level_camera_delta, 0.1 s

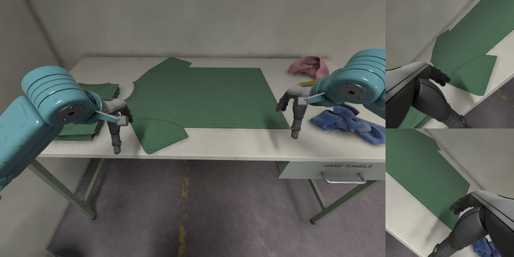R 271 351 375, 0 100 0, 0 0 100, 96, tips 15 -9 124, 21 102 125, 4 104 125. L -189 358 330, 0 100 0, 0 0 -100, 96, tips 15 9 124, 21 -102 125, 4 -104 125. Base. Head 0 46. Camera 1306, 0 72 70, 100 0 0

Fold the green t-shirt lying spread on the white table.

R517522531500501500490t500506500i500494500m500493500 L509521516500501500490t500494500i500505500m500507500 B500500500 E501500
